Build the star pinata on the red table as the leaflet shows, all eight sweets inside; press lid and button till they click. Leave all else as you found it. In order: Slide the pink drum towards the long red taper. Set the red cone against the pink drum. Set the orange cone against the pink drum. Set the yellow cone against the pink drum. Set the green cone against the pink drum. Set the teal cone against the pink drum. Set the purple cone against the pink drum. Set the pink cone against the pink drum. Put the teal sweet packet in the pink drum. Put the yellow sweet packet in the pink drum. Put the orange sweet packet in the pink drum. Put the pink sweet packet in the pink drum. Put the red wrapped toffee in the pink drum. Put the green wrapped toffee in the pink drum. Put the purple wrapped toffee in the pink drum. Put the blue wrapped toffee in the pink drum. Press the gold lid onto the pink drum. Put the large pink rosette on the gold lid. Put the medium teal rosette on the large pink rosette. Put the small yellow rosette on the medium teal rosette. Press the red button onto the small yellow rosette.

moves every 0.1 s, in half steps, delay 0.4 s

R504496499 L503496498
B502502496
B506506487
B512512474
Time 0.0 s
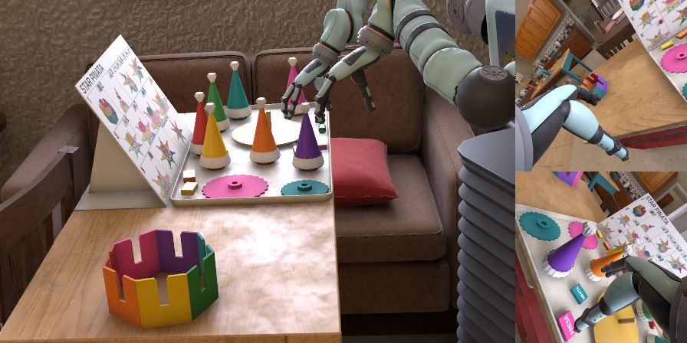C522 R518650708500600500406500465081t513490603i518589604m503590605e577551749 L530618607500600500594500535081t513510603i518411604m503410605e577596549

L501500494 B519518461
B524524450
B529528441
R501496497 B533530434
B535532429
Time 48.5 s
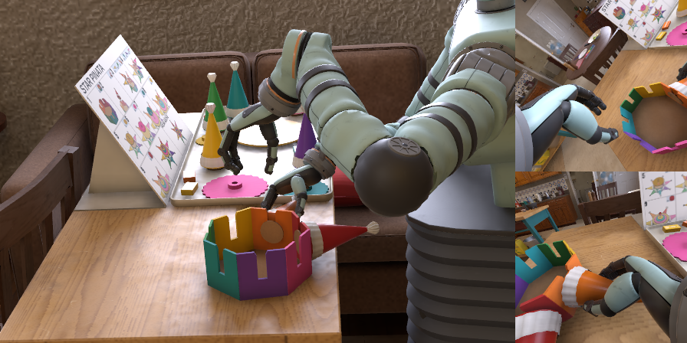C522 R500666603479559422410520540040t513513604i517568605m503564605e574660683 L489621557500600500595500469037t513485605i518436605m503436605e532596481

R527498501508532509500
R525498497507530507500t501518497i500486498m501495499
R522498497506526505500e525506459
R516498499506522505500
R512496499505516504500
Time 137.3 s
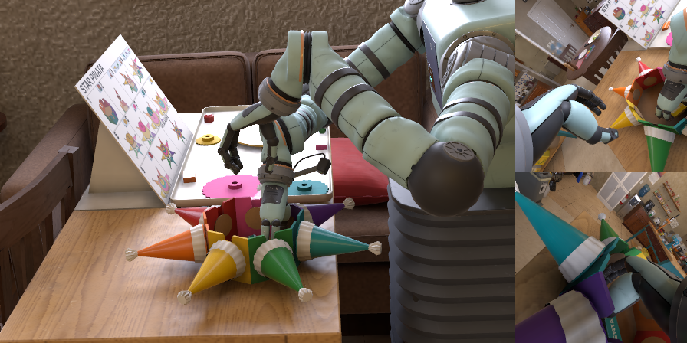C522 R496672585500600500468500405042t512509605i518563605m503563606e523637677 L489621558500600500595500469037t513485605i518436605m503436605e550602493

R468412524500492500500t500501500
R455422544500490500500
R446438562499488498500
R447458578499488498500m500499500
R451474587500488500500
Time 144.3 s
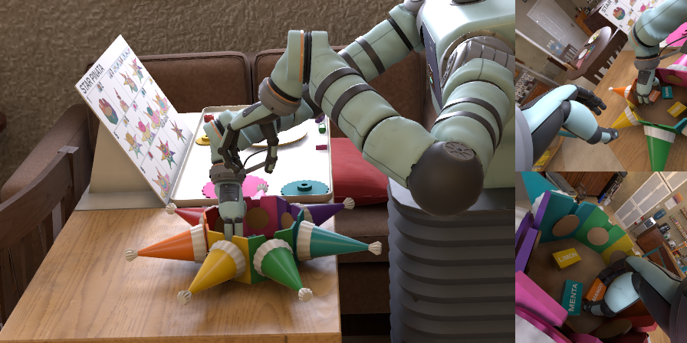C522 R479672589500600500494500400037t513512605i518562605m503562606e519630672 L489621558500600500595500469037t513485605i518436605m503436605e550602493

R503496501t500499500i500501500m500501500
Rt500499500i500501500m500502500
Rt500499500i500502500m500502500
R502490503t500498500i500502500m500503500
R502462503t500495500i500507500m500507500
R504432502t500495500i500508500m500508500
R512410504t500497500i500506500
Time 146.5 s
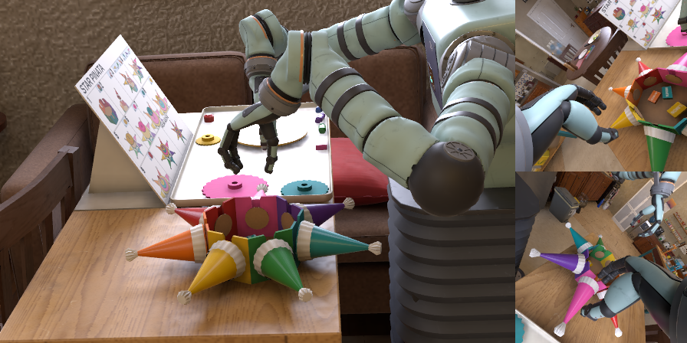C522 R497636632499600499493499400054t513506605i518572605m503573606e522619717 L489621558500600500595500469037t513485605i518436605m503436605e550603493

R527520605e585496563
R528522604e588492556
R530524603e589486548
R532526602502498499500e592486541
R533528601e590486532
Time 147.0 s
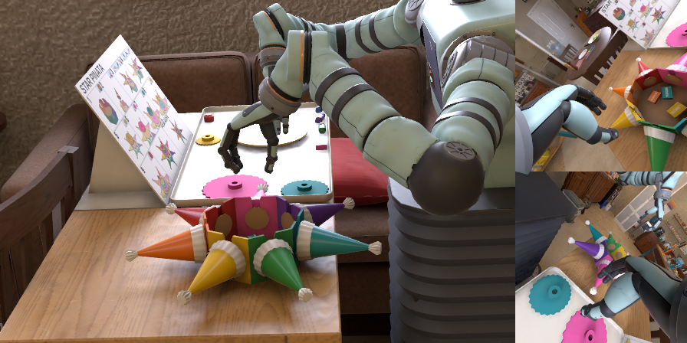C522 R503639660500600499494499400054t513506605i518572605m503573606e543620739 L489621558500600500595500469037t513485605i518436605m503436605e550603493

R537532599e586486526
R538534598e584488520
R540536594e578492511
R543540590
R541544581
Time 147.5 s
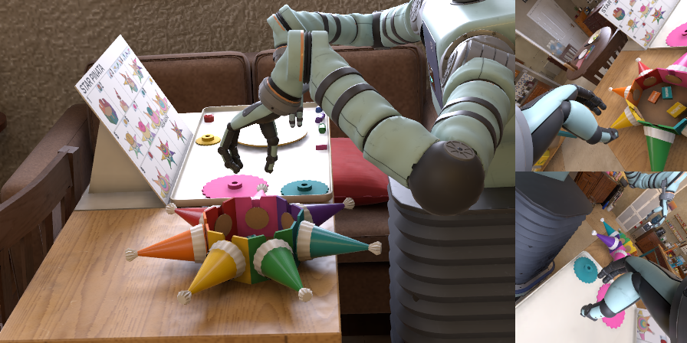C522 R511646688500600499495499400054t513506605i518572605m503573606e568617752 L489621558500600500595500469037t513485605i518436605m503436605e550603493

R531542556
R519538531
R509522513
R505506504
hold
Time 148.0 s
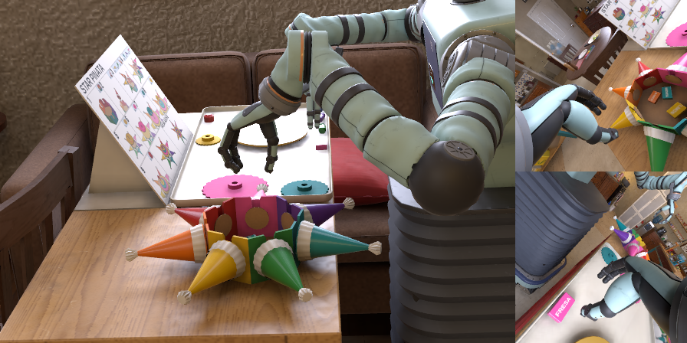C522 R522657712500600499495499400054t513506605i518572605m503573606e590616755 L489621558500600500595500469037t513485605i518436605m503436605e550603493

hold
hold
hold
R502498499
R501498497
hold
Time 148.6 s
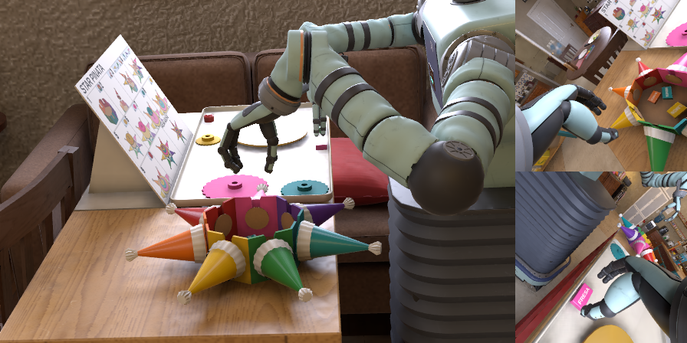C522 R525663717500600500496500400054t513506605i518572605m503573606e593618754 L489621558500600500595500469037t513485605i518436605m503436605e550603493

R502496499
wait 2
R502524499t500504500i500495500m500495500
R502548499501500502500
R502544499t500504500i500495500m500494500
R502528499t500504500i500495500m500494500
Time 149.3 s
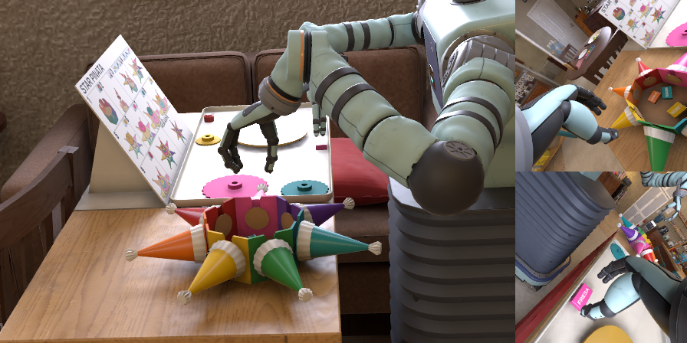C522 R524663716500600500495500400054t513506605i518572605m503573606e593618754 L489621558500600500595500469037t513485605i518436605m503436605e550603493

R502514499t500504500i500495500m500494500
Rt500504500i500495500m500494500
Rt500499500i500499500m500494500
Rt500502499i500498499m500499499
Rt500508499i500496499m500498499
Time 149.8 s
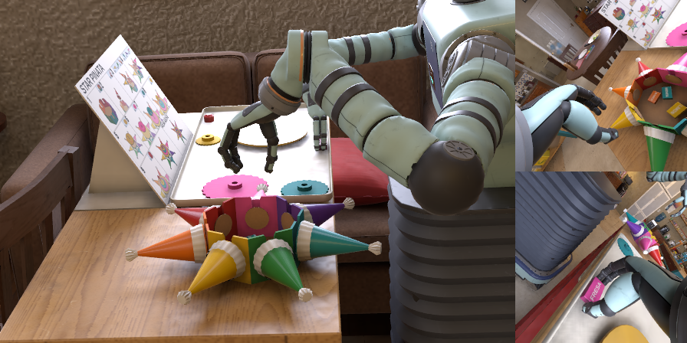C522 R524672716500600500495500400042t513511605i518565605m503565606e594624752 L489621558500600500595500469037t513485605i518436605m503436605e550603493

Rt501514498i500493499m500497499
Rt501515498i499492499m500496499
Rt501515498i499491499m500494499
R501494497i499490498
R498472487500502500500
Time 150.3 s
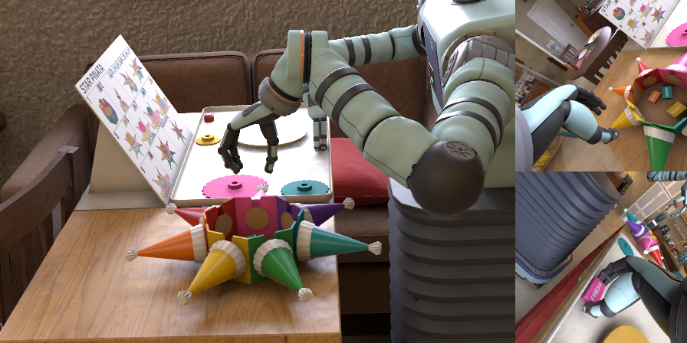C522 R524673716500600500495500400039t513512604i518563605m503563605e594624752 L489621558500600500595500469037t513485605i518436605m503436605e550603493

R491450470500504500500e486484507
R485446443500506500500e472490505
R477452418500510500500e455498502
R472456407500512500500e443504498
R473458404498512501500e435508494
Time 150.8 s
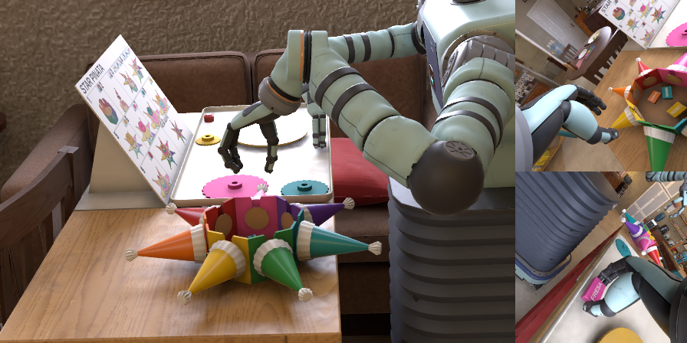C522 R524669714500600500494500400037t513513604i517562605m503562605e593623752 L489621558500600500595500469037t513485605i518436605m503436605e550603493

R474460403498512501500e432512489
R474464403498512501500
R474464403497512499500
R473466402497514499500
R473468402498514501500e409518456
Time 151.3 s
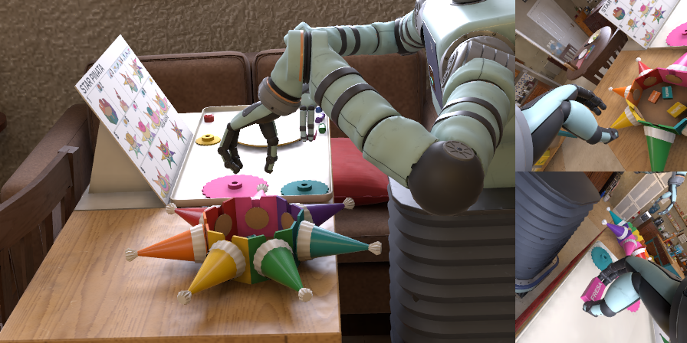C522 R516656689500600501484501401037t513513604i517562605m503562605e576623752 L489621558500600500595500469037t513485605i518436605m503436605e550603493

R473470402497514502500e409520446
R475472401497514502500e409514439
R474474399498514501500t500515498e409508432
R474476399498514501500e413504424
R474480399498514501500e419502418
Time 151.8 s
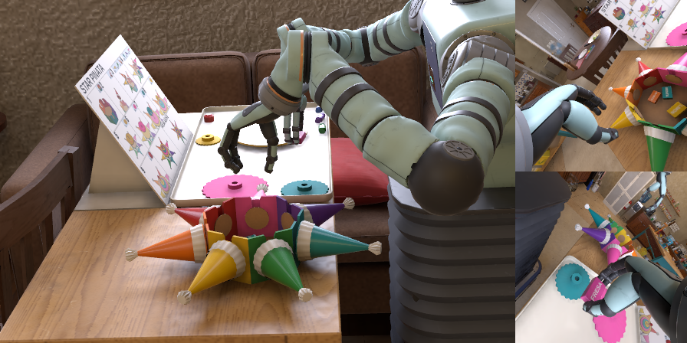C522 R509649665500600501473501404037t513513604i517562605m503562605e556625745 L489621558500600500595500469037t513485605i518436605m503436605e550602493

R474484399498512501500e427502412
R474488399498512501500e436500408
R474494399498514501500e448500404
R474498399499514503500e457500403
R477506399499512503500e467504403
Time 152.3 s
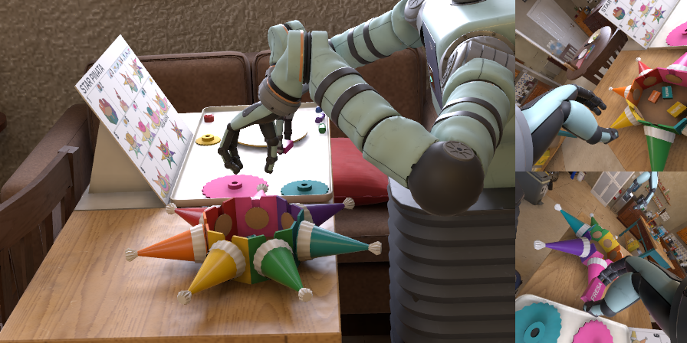C522 R501643637501600501461501408037t513512605i517562605m503562605e532626726 L489621558500600500595500469037t513485605i518436605m503436605e550602493

R478514401498512501500e477508404
R476524402498510501500
R477534407497510502500
R480550414498508504500
R483564427
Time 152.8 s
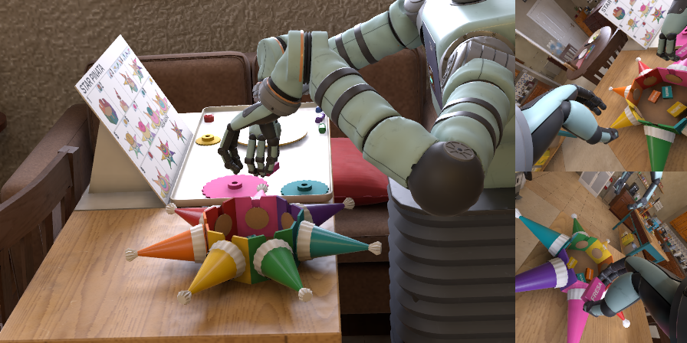C522 R492644607501600501449501414037t513512605i517562605m503562605e516625695 L489621558500600500595500469037t513485605i518436605m503436605e550602493

R490576446
R493582466
R499572484
R501554497
R501528502
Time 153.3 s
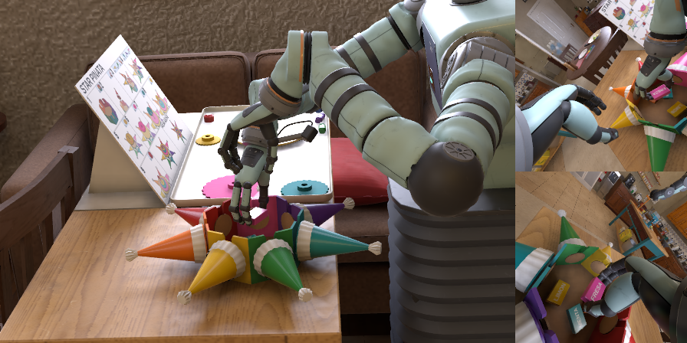C522 R487657586501600501445501417037t513512605i517562605m503562605e517628677 L489621558500600500595500469037t513485605i518436605m503436605e550602493

hold
hold
hold
hold
R502498503
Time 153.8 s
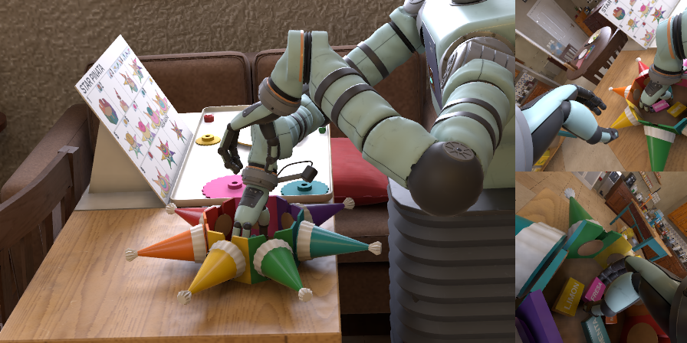C522 R486672583500600500445500417037t513512605i517562605m503562605e521635672 L489621558500600500595500469037t513485605i518436605m503436605e550602493

hold
R502496503
R502496503
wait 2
Rt500507499i500496499m500498499
R504494502t499500500i500499500m500499500
Rt500499500i500501500m500501500
R501496502t500499500i500502500m500502500
Rt500499500i500502500m500503500
R501492502t500498500i500503500m500503500
R501464502t500495500i500506500m500507500
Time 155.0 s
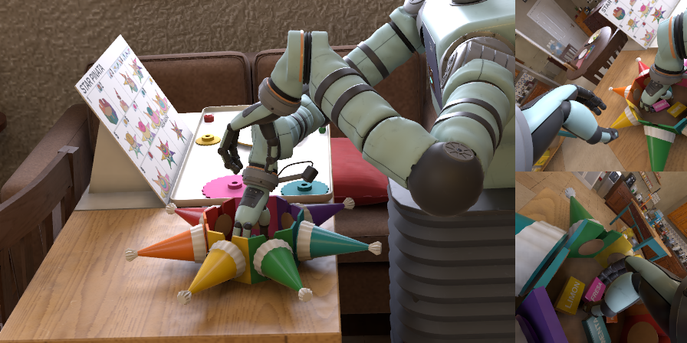C522 R486672583500600500445500417039t512512605i517563605m503563605e522635673 L489621558500600500595500469037t513485605i518436605m503436605e550602493

R503432505t500497500i500506500
R504412519
R505408538
R505422567
R505442589
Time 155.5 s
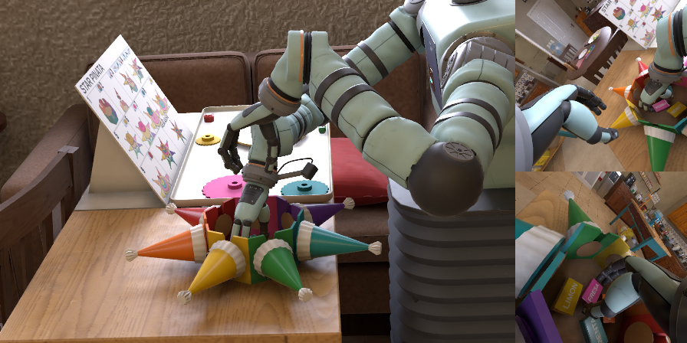C522 R486669583500600500445500417046t512508605i517567605m503567605e521634673 L489621558500600500595500469037t513485605i518436605m503436605e550602493

R506462600
R508474606501502497500
R507482609501506497500
R507490609502512499500e528502590
R506494608502518499500e536504587
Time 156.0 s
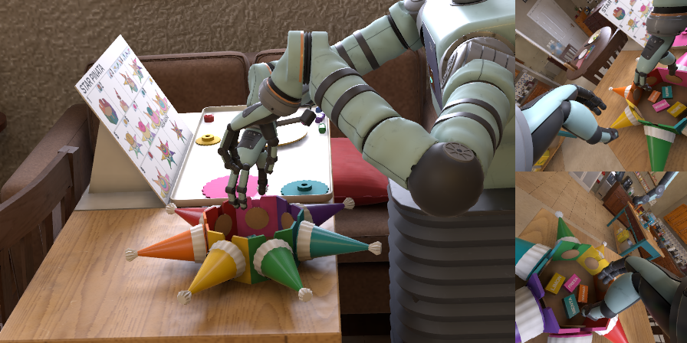C522 R486648597499600500445499417052t512507605i517571605m503572605e516627685 L489621558500600500595500469037t513485605i518436605m503436605e550602493

R507498609502520499500e541498588
R507500609502522499500e549496588
R506502610501524497500e555494583
R506504610501524497500e561492582
R507506609502524499500e565490577
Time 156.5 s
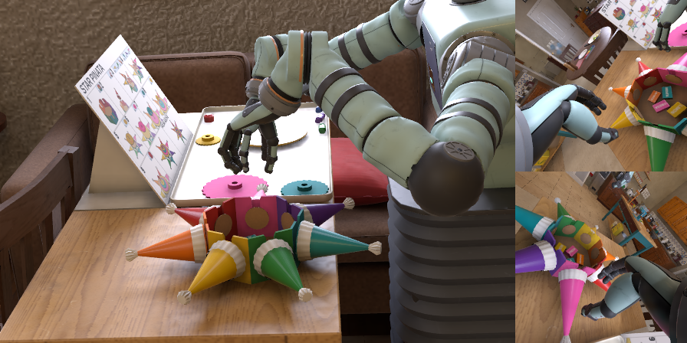C522 R488644625499600499438499422052t512507605i517571605m503572605e522627710 L489621558500600500595500469037t513485605i518436605m503436605e550602493

R507508609502526499500e571486570
R506508610502526499500e574482565
R505508609502526499500e577480559
R506508608500526500500e578478553
R506508608500526500500e578474546
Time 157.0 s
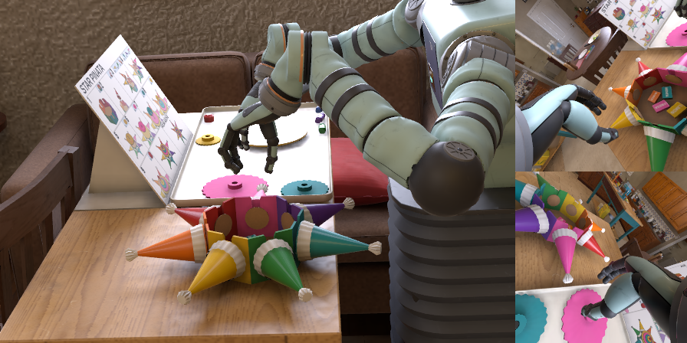C522 R490645655500600500422499437052t512507605i517571605m503572605e538625733 L489621558500600500595500469037t513485605i518436605m503436605e550603493

R506508608502526499500e575472538
R504508607502526499500e570470531
R504510607502526499500e567472527
R505508606503524501500e562474520
R505508606501524502500
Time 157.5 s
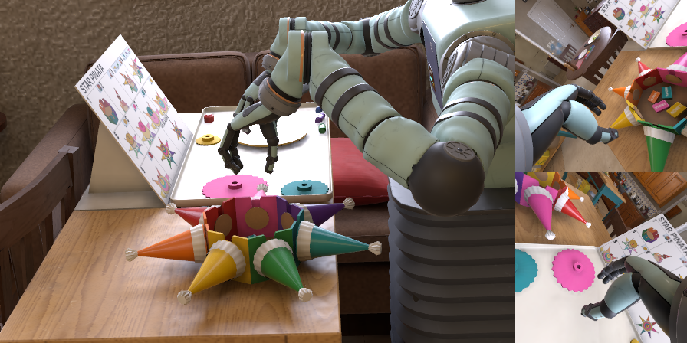C522 R491648688500600499408500460052t512507605i517571605m503572605e564617751 L489621558500600500595500469037t513485605i518436605m503436605e550603493

R505508606500524500500
R505510606502522499500
R502510605503520501500e534494503
R502510605503518501500e527502501
R504510604502514499500e522504500
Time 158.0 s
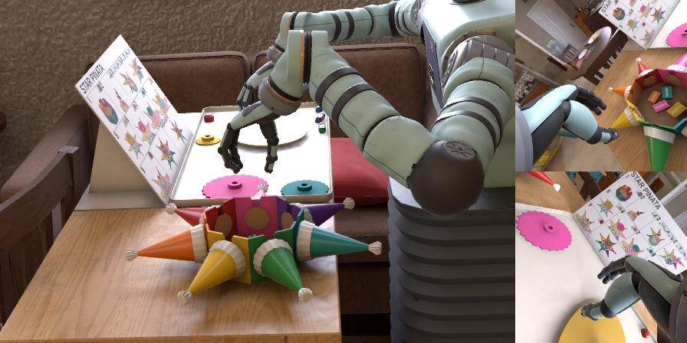C522 R492651714500600499402500480052t512507605i517571605m503572605e579611756 L489621558500600500595500469037t513485605i518436605m503436605e550603493

R504510604502508499500
R502512605
R502514605501502502500
R503516603
R502518594
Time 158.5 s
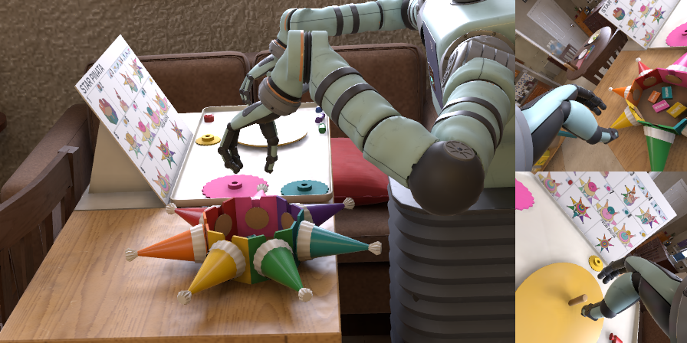C522 R492654743500600499400500498052t512507605i517571605m503572605e588609757 L489621558500600500595500469037t513485605i518436605m503436605e550603493

R501524568
R501526536
R500516514
hold
hold
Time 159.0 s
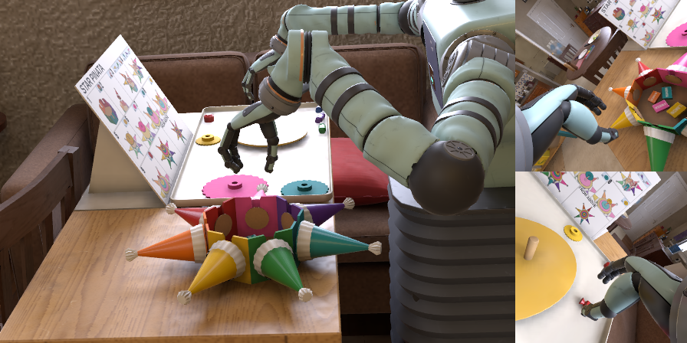C522 R493659772500600499400500499052t512507605i517571605m503572605e587613756 L489621558500600500595500469037t513485605i518436605m503436605e550603493

hold
hold
hold
R501496497
hold
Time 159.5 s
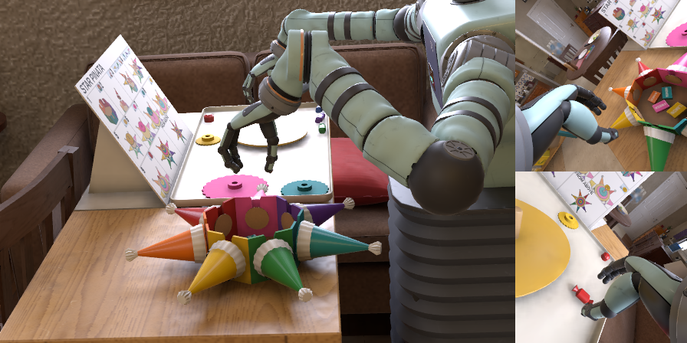C522 R493663777500600500400500499052t512507605i517571605m503572605e585616755 L489621558500600500595500469037t513485605i518436605m503436605e550603493

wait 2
R502522496500502500500t501505500i500495500m500495500
R501546494500504500500
R501544497t500505500i500495500m500495500
R502528499t500505500i500495500m500495500
R502512499i500495500m500495500
